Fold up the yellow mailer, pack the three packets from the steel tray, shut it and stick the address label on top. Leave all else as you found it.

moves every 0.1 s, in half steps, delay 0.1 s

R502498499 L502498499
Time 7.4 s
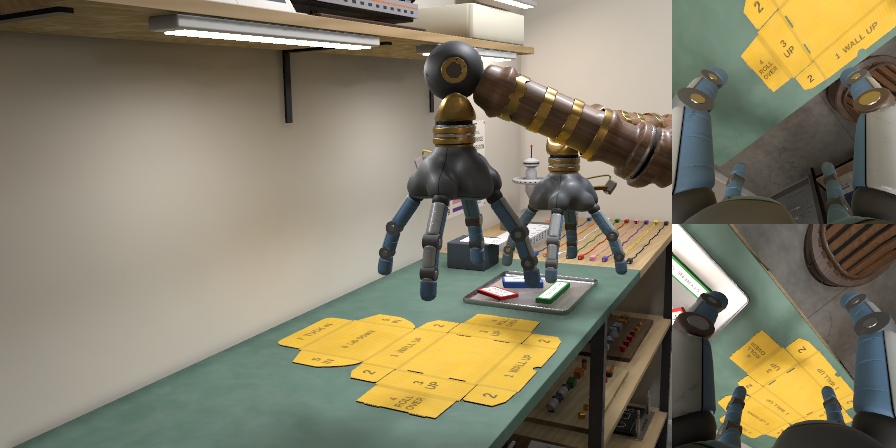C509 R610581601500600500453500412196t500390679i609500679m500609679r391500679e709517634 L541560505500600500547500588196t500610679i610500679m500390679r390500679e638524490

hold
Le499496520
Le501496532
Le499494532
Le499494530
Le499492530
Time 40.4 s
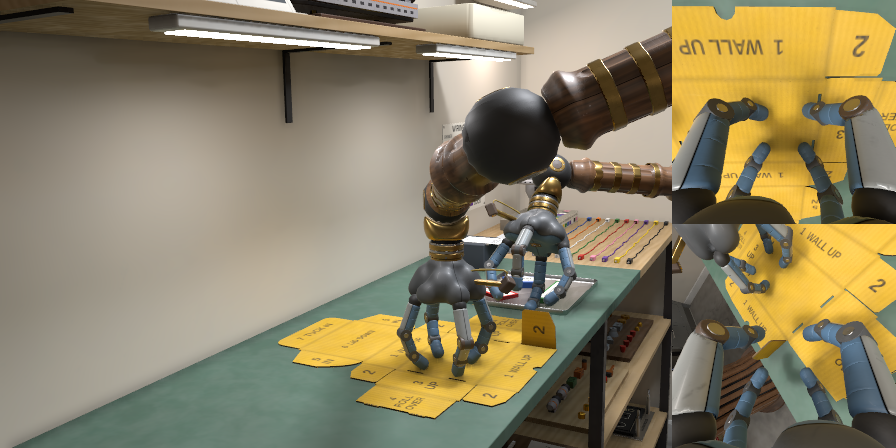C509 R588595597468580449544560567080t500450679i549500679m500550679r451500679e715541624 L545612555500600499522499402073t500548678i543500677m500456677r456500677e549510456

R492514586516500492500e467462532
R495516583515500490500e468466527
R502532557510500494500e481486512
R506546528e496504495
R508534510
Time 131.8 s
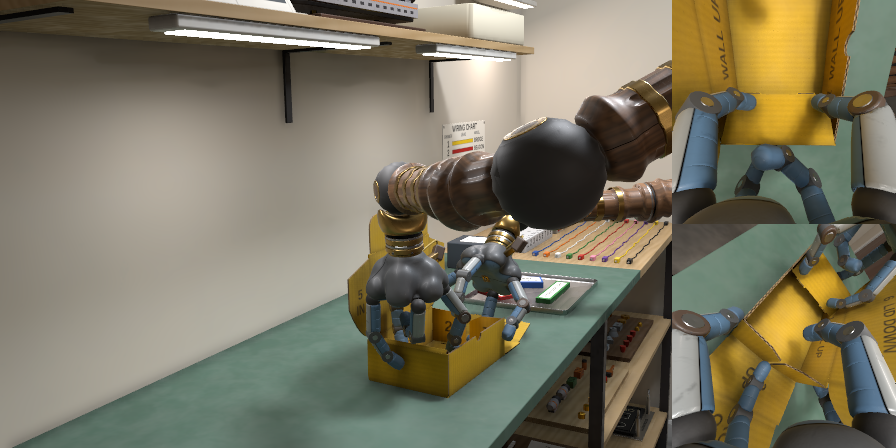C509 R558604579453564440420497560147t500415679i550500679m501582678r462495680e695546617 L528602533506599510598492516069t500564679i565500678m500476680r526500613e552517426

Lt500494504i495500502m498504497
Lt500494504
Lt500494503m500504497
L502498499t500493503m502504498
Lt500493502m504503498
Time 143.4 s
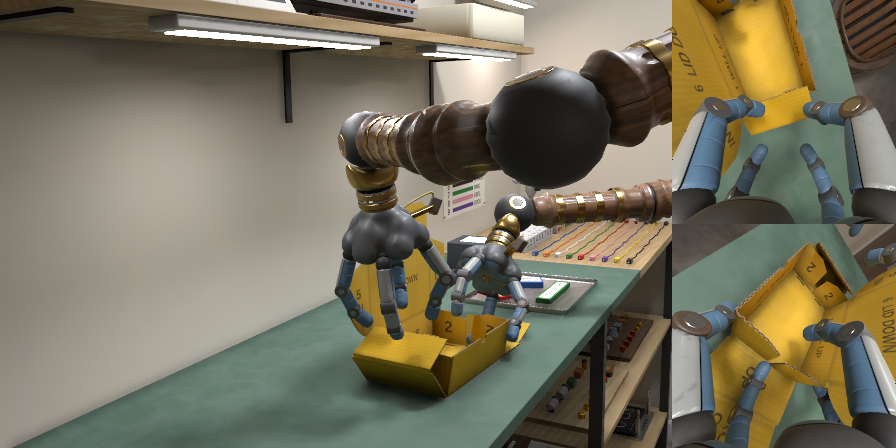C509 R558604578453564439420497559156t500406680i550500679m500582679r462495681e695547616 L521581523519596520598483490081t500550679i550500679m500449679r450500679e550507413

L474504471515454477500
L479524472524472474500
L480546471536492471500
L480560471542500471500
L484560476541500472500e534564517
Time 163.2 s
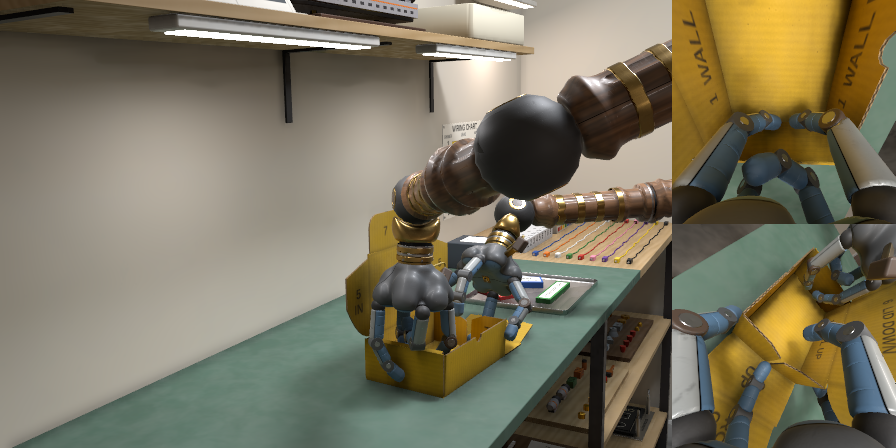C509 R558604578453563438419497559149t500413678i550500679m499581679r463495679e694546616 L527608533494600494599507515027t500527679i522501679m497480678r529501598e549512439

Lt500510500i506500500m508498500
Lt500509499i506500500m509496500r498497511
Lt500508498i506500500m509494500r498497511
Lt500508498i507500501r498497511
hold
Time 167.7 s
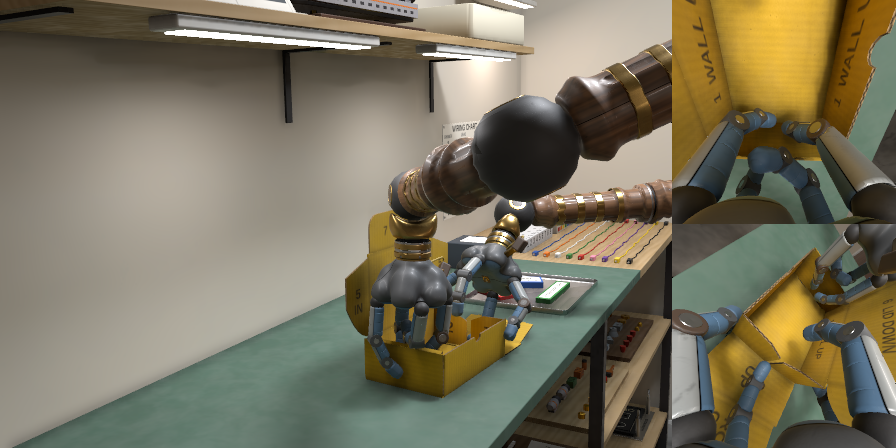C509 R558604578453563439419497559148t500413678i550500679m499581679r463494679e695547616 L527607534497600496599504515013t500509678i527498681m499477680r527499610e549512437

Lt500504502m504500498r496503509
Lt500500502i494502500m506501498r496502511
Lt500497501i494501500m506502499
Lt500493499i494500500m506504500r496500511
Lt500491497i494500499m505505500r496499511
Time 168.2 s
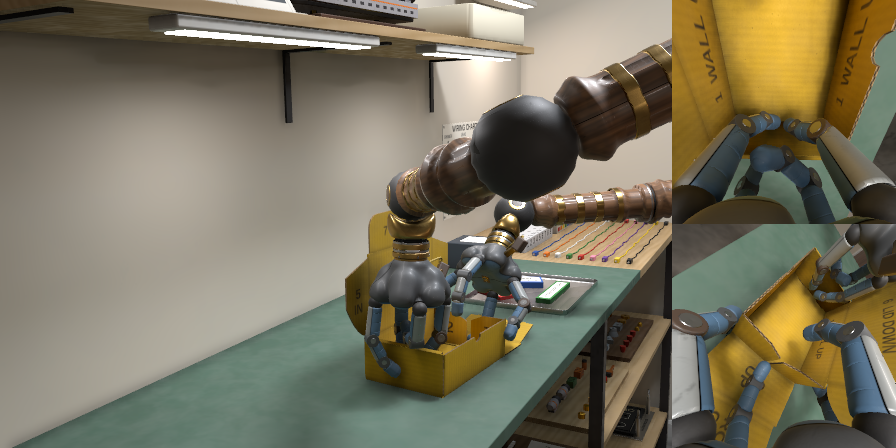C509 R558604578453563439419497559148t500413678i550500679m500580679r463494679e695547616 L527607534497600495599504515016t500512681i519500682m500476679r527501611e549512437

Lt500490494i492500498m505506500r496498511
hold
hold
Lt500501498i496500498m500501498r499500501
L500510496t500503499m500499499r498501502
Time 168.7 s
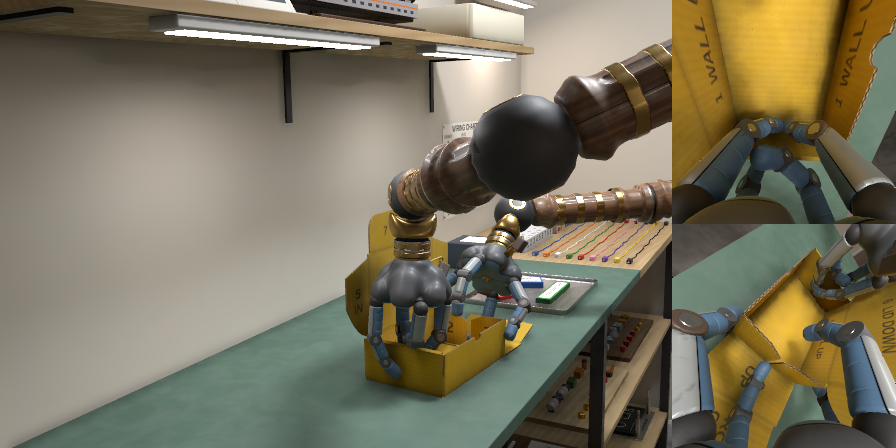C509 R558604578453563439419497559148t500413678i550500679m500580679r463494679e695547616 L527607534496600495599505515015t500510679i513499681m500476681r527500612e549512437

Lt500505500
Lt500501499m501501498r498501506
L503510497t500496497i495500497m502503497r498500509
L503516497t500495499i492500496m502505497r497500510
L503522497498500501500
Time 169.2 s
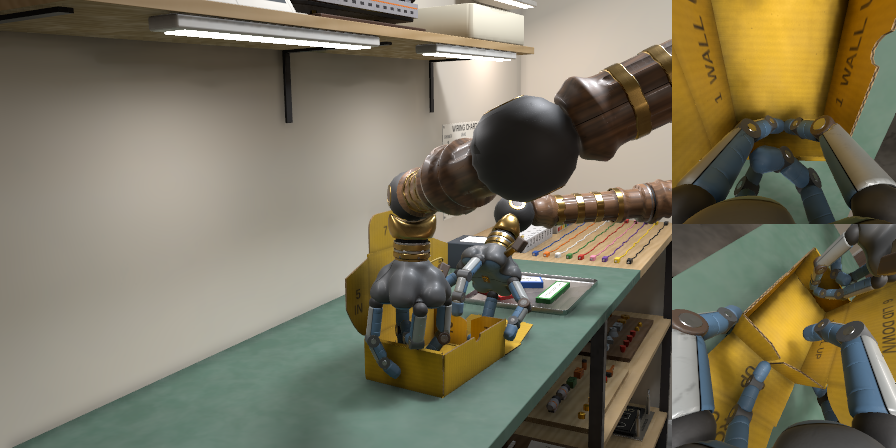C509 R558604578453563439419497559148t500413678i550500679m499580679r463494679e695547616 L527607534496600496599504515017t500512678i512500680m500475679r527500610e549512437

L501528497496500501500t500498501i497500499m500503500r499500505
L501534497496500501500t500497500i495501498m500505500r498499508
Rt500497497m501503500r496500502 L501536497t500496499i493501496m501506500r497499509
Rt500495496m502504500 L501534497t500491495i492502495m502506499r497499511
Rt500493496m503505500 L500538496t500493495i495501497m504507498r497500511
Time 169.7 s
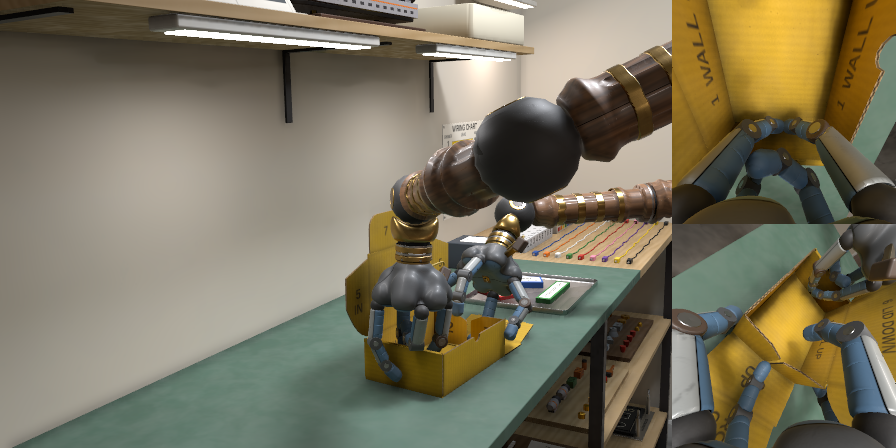C509 R558604578453563439419497559153t500411676i550500679m500583679r463495680e694547616 L527608534495600494599506515014t500510680i512499680m499477680r528500604e549513439

Rt500498499m501502500r493499502 L500540496t500496497i497501498m505507496
Rt500502502m499499500r490498503 L501544497497500499500
Rt500504503r488497503 L501546497t500497497i496501498m502499498r497501511e505512518
Rm499498500r487496503 L501550497i493501498m502498499
Rr488496502 L501552497t500496497m502499499r497501511
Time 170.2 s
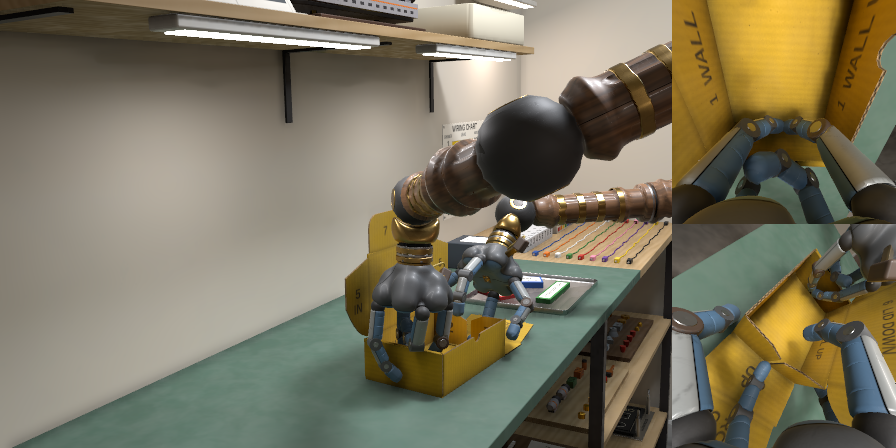C509 R558604578453563439419497559154t500411677i550500679m500584679r462495681e694547616 L527609534494600494599507516015t500511678i512500680m500477679r529500601e549512439

Rr490496501 L501552497t500493495i493501497m503501499r497501511
Rm500499500 Lt500490494i491500495m502503499
Rr491496500 Lt500487492i489500494m502504500r497501511
hold
Lt500508500i506500501m500502500r497500511
Rr488497503 Lt500510502m500503499
Rr489497503 Lt500510502m500504499r498500511
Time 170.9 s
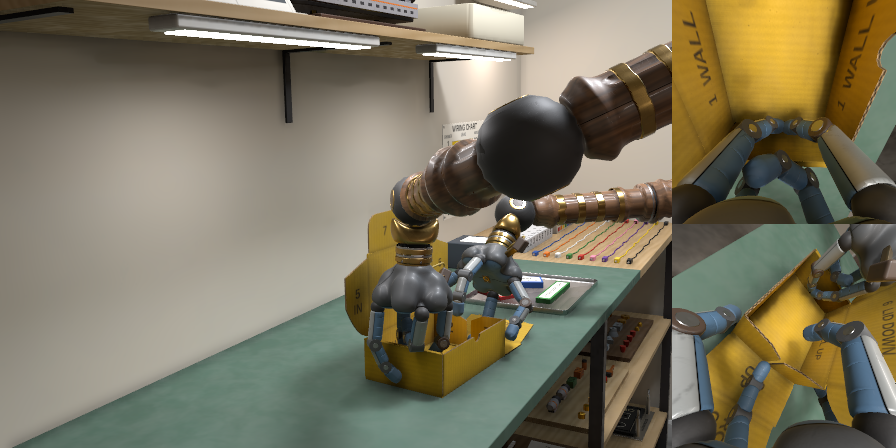C509 R558604578453563439419497559152t500411677i550500679m500583679r462494679e694547616 L527609533495600494599506515015t500511677i512500680m500477680r528500598e549512439

Lt500510501i506499500m499504498r498500511
Rr490498503 Lt500510501i506498500m500501499r498499511
Lt500510501i506497500m500499499r498499511
Rr490499503 Lt500507500i506499500m500498500r498498511
L502546506t500502499i506501500m500498501r498498511
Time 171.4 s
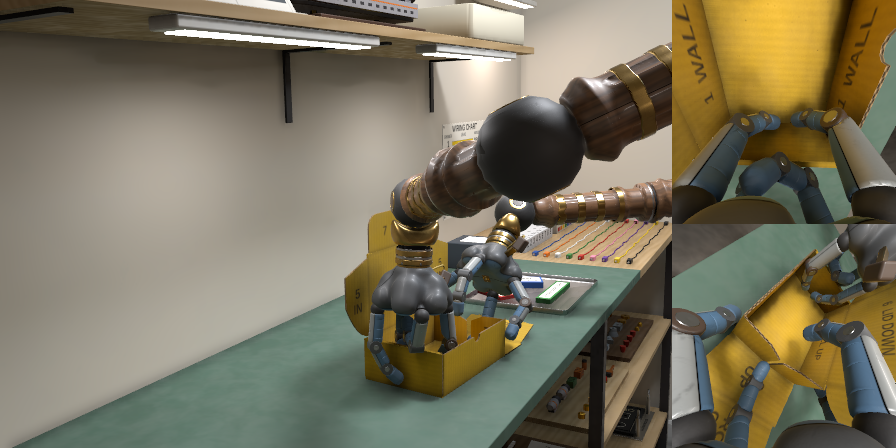C509 R558603578453564439419497559152t500411677i550500679m500583679r460494681e694547616 L527610533495600494599506515031t500530680i522499681m500479678r528500591e549513439

Rr491499502 Lt500499498i506501500r499498511
Rm500498500r491499501 Li505501500r499498511
Rr492499500 Lr499499511
Rm499497501r493498500
Rm499496501r493498500 Lt500501500r499500511
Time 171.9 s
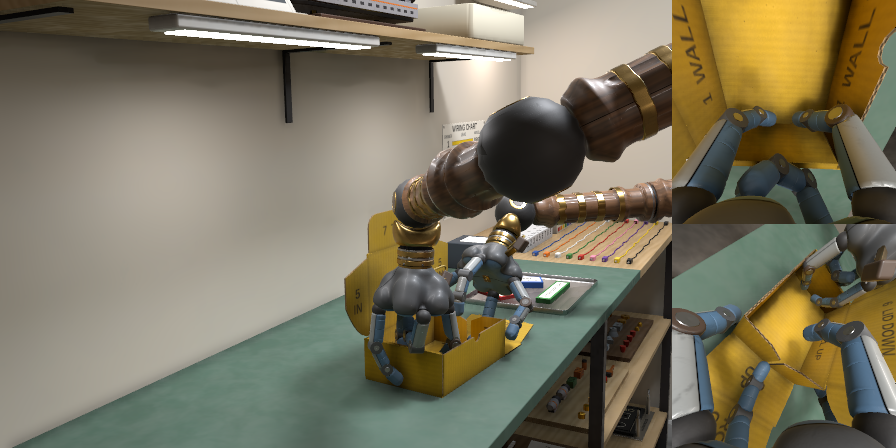C509 R558603578453563439419497559152t500411677i550500679m500583679r461494680e694547616 L527610532494600494599507515033t500530678i530500680m500477679r527500589e549513438

Lt500501501
Rm499496500r491498502 L500536506t500501501r499501511
L500526506499502496500r499501511
L500516506
L502508506499500498500r499500510
Rm500502500r497503502 L503502503501498497500r499498510
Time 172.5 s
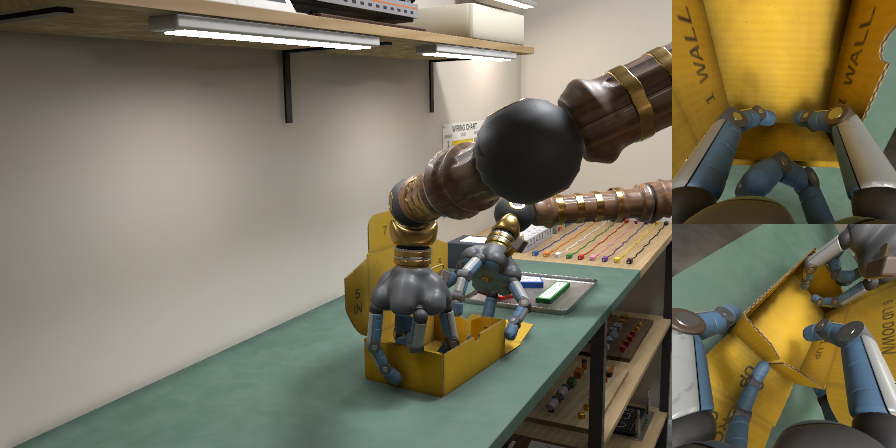C509 R558604578453564439419497559150t500411677i550500679m500581679r462492679e694547617 L526609533496600495599505514034t500531679i530500680m500477679r526501593e549513438

Rt500501499m501504499r497505502 L504494500r499497510
Rm501505499r496507502 L504484499501500497500m502502499r498497510
Rm500502500r492508503 L501478497505500496500m503503499r498497510
Rm500499500r488507503 L500474496507500495500m504505498r498500510e496488489
Rt500500501r487504503 L503476497505500496500m504506497r498502509
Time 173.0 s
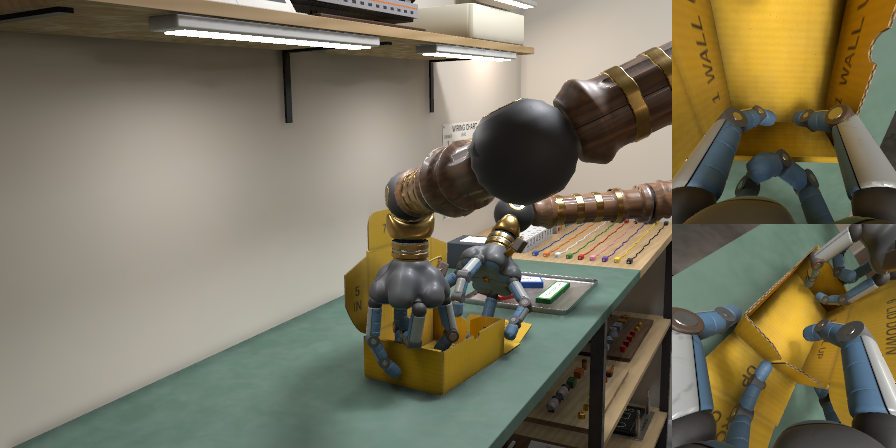C509 R558604579453564439420498559153t500412676i550500679m500585679r464497680e695547617 L527605534499600498599502515035t500531679i530500680m500476679r524497607e548511434

Rm500497500r487500503 L501484497m502507497r501503505
Rm500495501r487497503 L502496499502500499500m500506497r502502502
Rm500493501r487494502 Lm498504498
Rm501492501r488492502 Lm496501499r502500499
Rr489492501 L502500499m495498500
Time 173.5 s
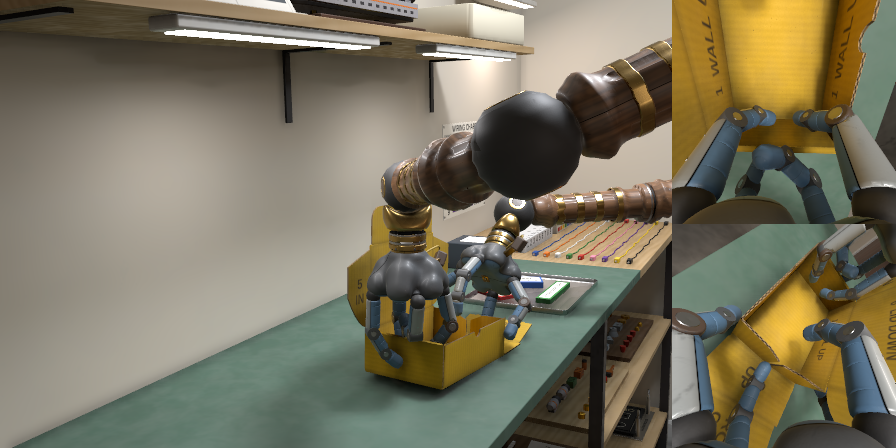C509 R558604579453564439420497559150t500412677i550500679m499582679r461495681e695547617 L527603533500600500599500515031t500531679i530500680m500481677r525500614e548511433

Rm502495501 L500502496m497495502
Rm502498500 L497502493m500495502
L498482494t500499499i502500499m503498501
L499456496t500499500r499500500
L502434499i502500499m502501500e487468501
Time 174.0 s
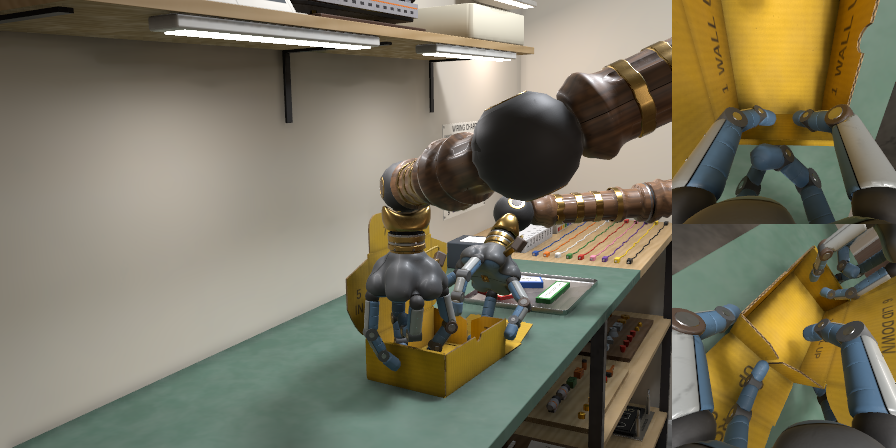C509 R558604579453564439419497559150t500410677i550500679m501580680r461492680e695546617 L526600532500600500599500515034t500530678i530500680m499477679r526500613e548509431

L503428501e486464503
L503452501
hold
L502500499
hold
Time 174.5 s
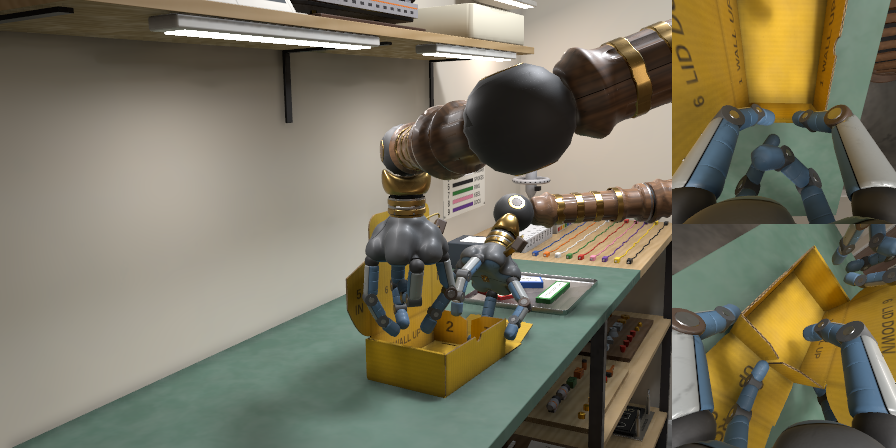C509 R558604579453564439419497559150t500410677i550500679m501580679r461492680e695546617 L526589532500600500599500515033t500530679i532500679m500477679r525500613e546504430

Rm499503499r499503501 L502500499500508500500t500501500i499500500m500491500r486500533
Rt500503500m498506499r498506501 L507498497500542500500t500507500i505500500m500486500r443500564
Rm497507498r496507501 L513498495500578500500t500509500i508500500m500484500r445500556e493480503
Rt500501499m499502499r493507502 L514500492500594500500r452500531e491472504
Rt500499500m501498500r489505503 L512500493500596500500r475500510e493474503
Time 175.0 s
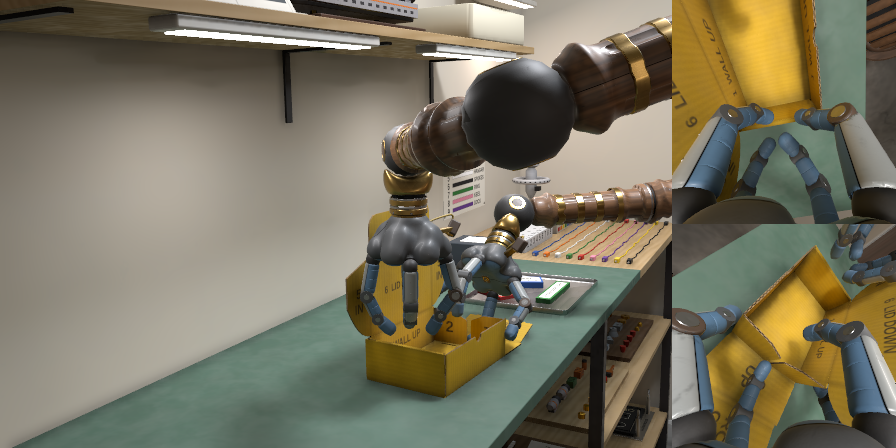C509 R558604578453564439419497559153t500412677i550500679m499585678r464495680e695547617 L527588532500600500599500484051t500536679i535500679m500466679r486500669e545502430

Rt500499500m501497501r487503503 L508500499500596500500r487500504e494480511
Rr487500503 L500500506500594500500t500501500e493480520
Rr487498503 L497500510498592501500
Rm501498500r487496502 L495500510500592500500
Rr488495502 L498500507500574500500e496486517
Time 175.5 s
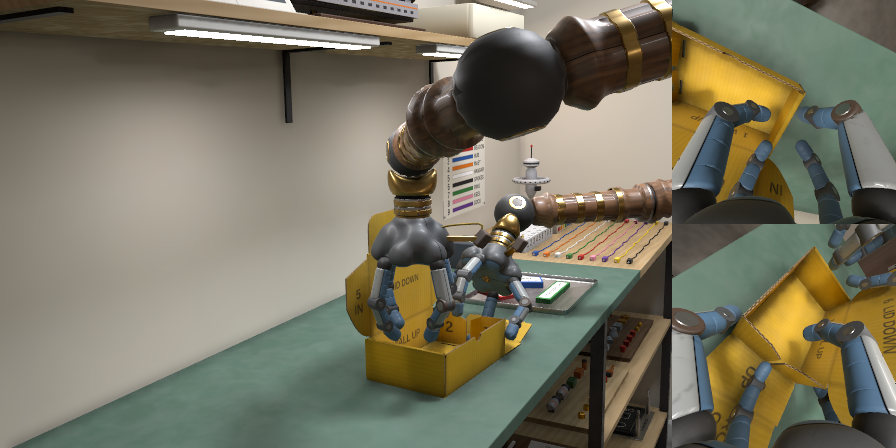C509 R558604578453564439419498559152t500412677i550500679m500583679r462496681e695547616 L528589532500600500547500412060t500540679i539500679m500460679r461500679e543495432

Rm500499500r488494502 L501500502500536500500
hold
L502498499500500500500
Rt500500501r488496502
Rt500499501r488497502
Rt500498501r488498502 L497500499500500500500
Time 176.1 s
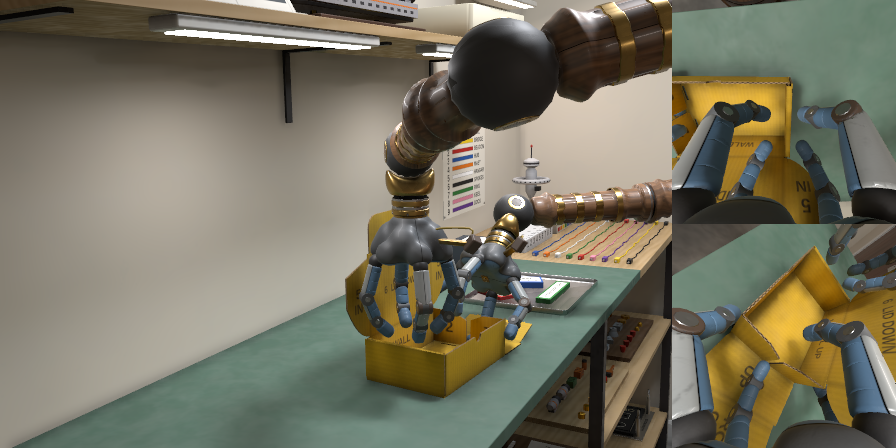C509 R558604578453564439419497559152t500411677i550500679m500582679r462493681e695546617 L528589534500600500515500401060t500540679i539500679m500460679r460500679e542493433

Rt500501500r488499502 L494504500500504500500
Rr488500502 L493522503498506501500
L495554508495502504500
Rr488500502 L499578509494500507500e509536541
L505584507494500507500e511538545
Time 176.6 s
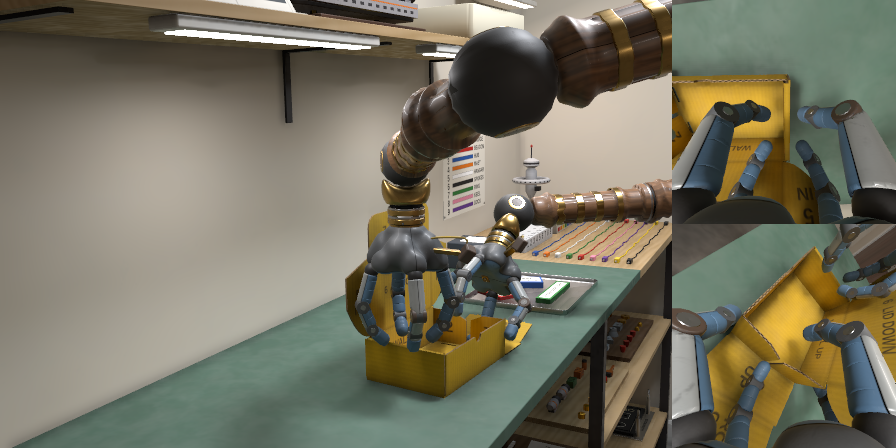C509 R558604578453564439419497559151t500411678i550500679m500582679r462494681e695547616 L526595534499600498512499401060t500540679i539500679m500460679r460500679e543496436

L504570505494500507500e511534541
Rr487500503 L505540502e508522527
L505518502499500503500
Rr487499503 L504510500
R505500502498504501500 L503508501499500503500
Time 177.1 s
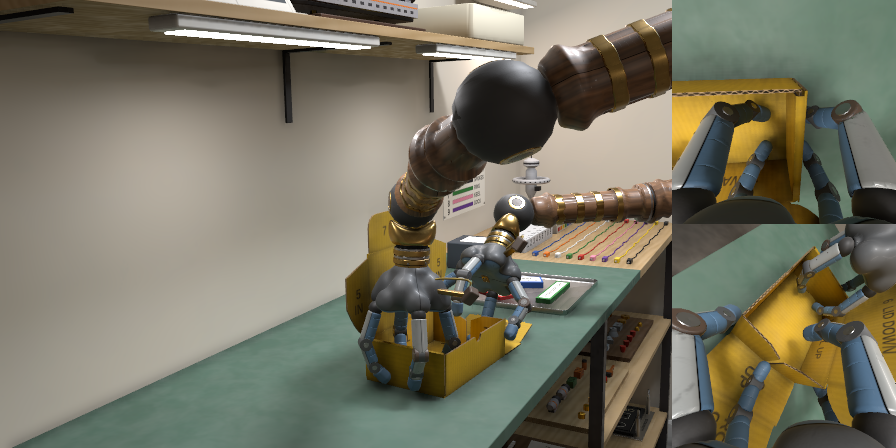C509 R558604578453564439419497559151t500411678i550500679m500582679r461495681e695546616 L527611536495600494512494401060t500540679i539501679m499461679r460500679e545503444

R511484513498510501500e521502505
R522472524499512503500m501500501r489498502e536500510
R534466532498506505500r499499500e541500508 Li502498501m502498501
R540466532496500506500t500501500r507501498e541502506
R543468533496500506500t500504501r506504498e538502505 Li502497502
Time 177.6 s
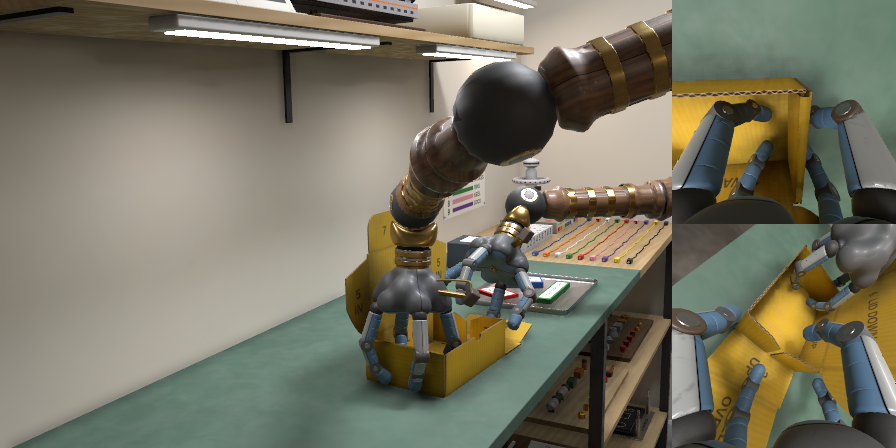C509 R562599583448562442423496564152t500411678i550500679m500583679r450493683e703547618 L527611536495600494512494401059t500540679i539502678m499462678r460500679e545503444

R533476526498498505500t500505501m499500499r503505498 Li503497502m502497502
R517488511499498503500r502505498 Li503496502
R504496499t500503500 Lm502497502
Rt500502500 L501508497
Rr500501499 Li503496502
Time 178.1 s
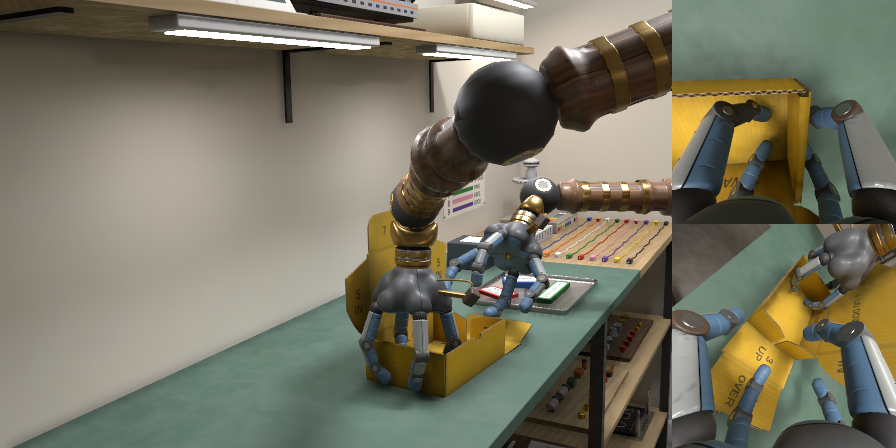C509 R569593588446559440423495564146t500417678i550500679m500582679r458499680e710547618 L527611536495600494512494401059t500540679i539501678m500461679r460500679e545503444

R507500506503506492500t500508500m500494500r493501499 Li503495502
R521500522507518478500t500513500m500489500 Lm502496502
R532502533511526468500t500514500m500487500r494500500 Li504495502
R533502537512528465500t500513500m500488500
R533502535512528465500t500512500m500488500 Li504495502m502496501
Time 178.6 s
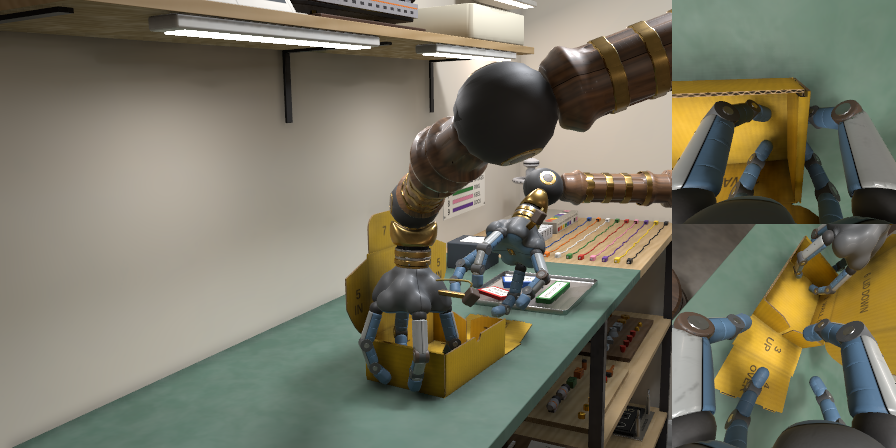C509 R574594594450572452433504574120t500431679i550500679m500571679r451500679e713541624 L527610536495600494512494401059t500540679i539501679m500461679r460500679e545503444

R533504535512530465500t500512500m500488500r499500500e488456537 Lm502495501
R531504535514530465500t500512500m500488500 Li504494502
R531502535514528463500t500505500m500488500
R531502535512528463500t500505500m500495500
R531504535512528465500m500495500 Li505495502
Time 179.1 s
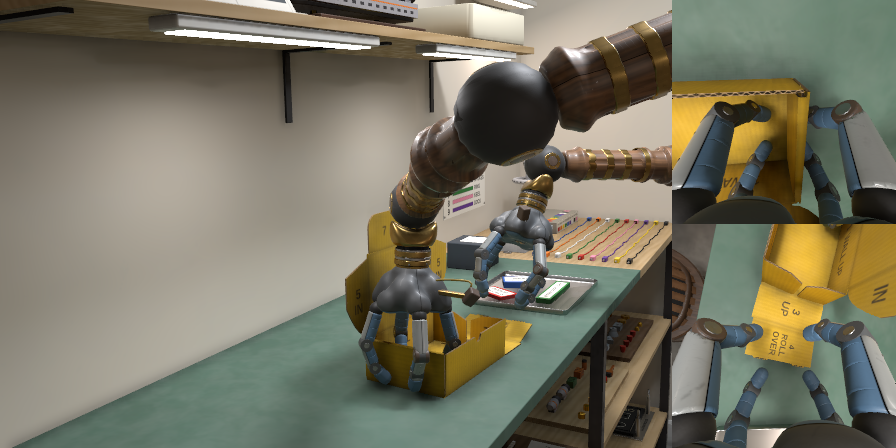C509 R583596605467591474460512591087t500447679i550500679m500553679r450500679e709530633 L527611536495600494512494401060t500540679i539500679m500460679r460500679e545503444

R531504535512530465500i497500499r503500499
R531504535514530463500t500505499i491500498m500492498r509500498e451460519 Li505494502
R527520532517522466500t500501500i499500500m500499500r501500500e445466513 Lm502496502
R519550523523510472500i503500501r497500501e442482501
R511558513523502481500m500502501e450496493 Li505494502
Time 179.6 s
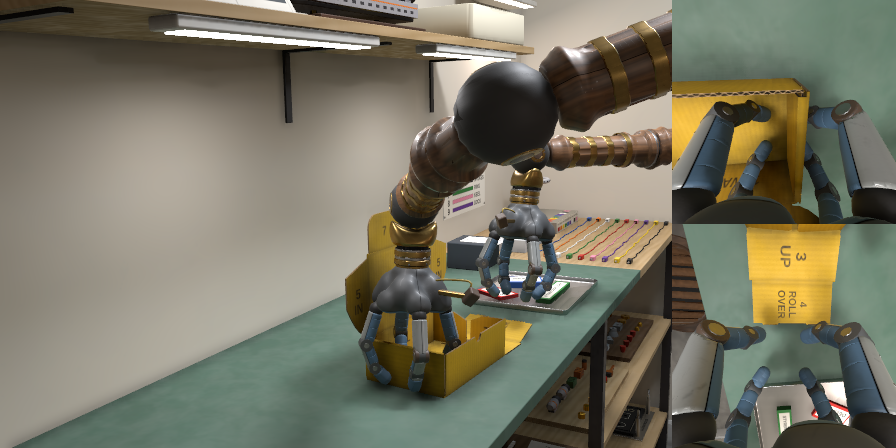C509 R592601616494599492487507599077t500452678i546500678m500548678r454500678e698522636 L527611536495600493512494401060t500540679i539500679m500460679r460500679e545503444

R506532504e472500494 Li506494502
hold
Li505496502
R501500497500500500500
R499508496502500499500 Li505497502
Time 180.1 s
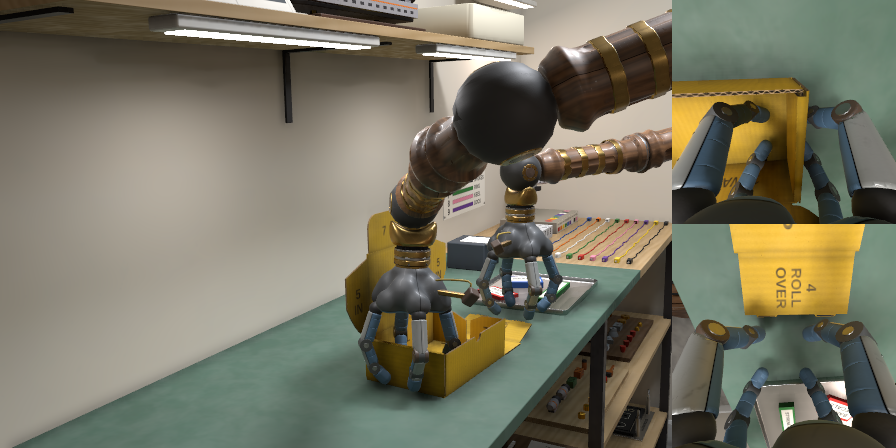C509 R593607617500600500487500599079t500451679i549500679m500550679r451500679e695522635 L527610536495600494512494401060t500540679i540498679m500460679r460500679e545503444

R492524490504500499500 Lm501495502
R489528487
R490516485502500499500 Li506498502
R491500486495498504500
R494492490480498514500t500498501i504498501
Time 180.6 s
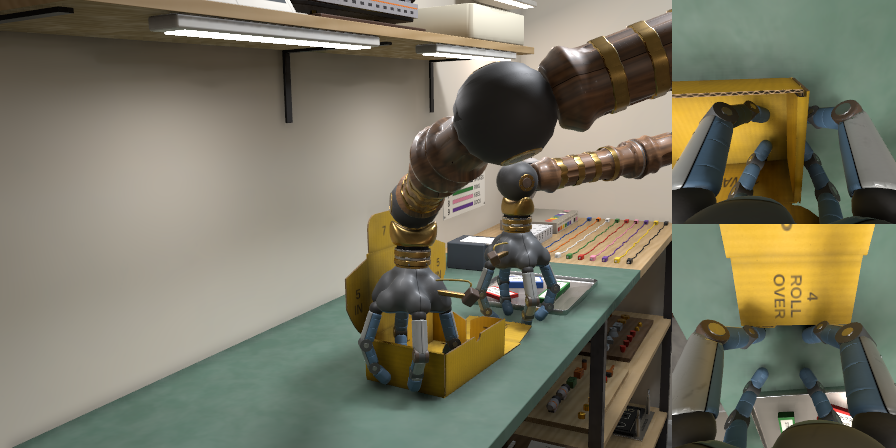C509 R591612616501600501488499599078t500453678i546503678m500550679r451500679e693525633 L526611536495600494512494401060t500540679i539499678m500461679r460500679e545503444

R496488491468500523500i505496501e556526496 Li506498503
R496488491466500528500t500496501i506495501e563532491
R496488489464500529500e559540482
R492488484462500529500t500496501i506496501e551546472 Li507499503m502494502
R486490480462500529500i505496501e538548466
